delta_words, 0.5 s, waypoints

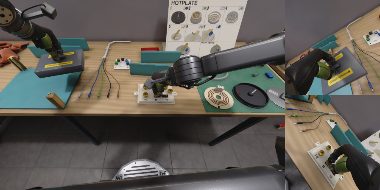R 65 399 321, 0 100 -1, -38 1 93, 5, tips 15 37 124, 24 57 125, 7 57 125, -10 40 67, -21 39 60. L -340 273 405, 0 100 -1, 26 -1 -97, 9, tips 16 -35 124, 25 -59 125, 7 -59 125, -10 -43 56, -22 -41 51. Base. Head -5 53. Camera 1298, 0 80 61, 100 0 0

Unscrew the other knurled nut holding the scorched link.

R left 4 away 2 cw 66 tipright 1 open 1i500500500m500500501r500500500l501500500 L left 1 close 9t501481493i499507498m499511495r500500500l500500500 B500500500
